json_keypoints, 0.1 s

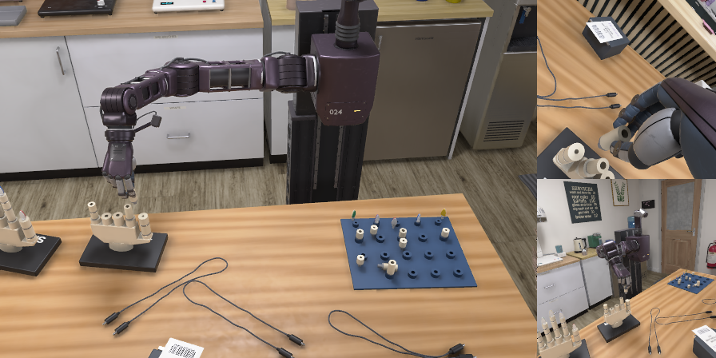R 459 -577 1088, -6 2 -100, 99 -11 -6, 9, tips 12 28 104, 20 51 105, 5 49 105, -8 36 47, -18 35 43. Base. Camera 1408 -350 1877, -77 7 -63, 9 100 0
{"arm": {"points": [466.4, -579.6, 1207.7, 444.9, -575.8, 1088.8, 473.9, -579.1, 1087.1], "thumb": [11.7, 28.2, 103.8], "index": [19.9, 50.5, 105.1], "middle": [4.5, 49.5, 104.5], "ring": [-8.0, 35.6, 47.2], "little": [-18.2, 34.8, 42.6]}, "base": [0.0, 0.0, 0.000]}

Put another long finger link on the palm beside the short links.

{"arm": {"points": [444.3, -631.9, 1199.4, 431.7, -629.3, 1079.6, 451.3, -633.2, 1079.2], "thumb": [13.4, 41.3, 99.6], "index": [18.9, 43.2, 102.8], "middle": [4.5, 43.7, 102.0], "ring": [-8.1, 35.7, 47.0], "little": [-18.0, 34.8, 42.6]}, "base": [-0.1, 0.2, 0.000]}
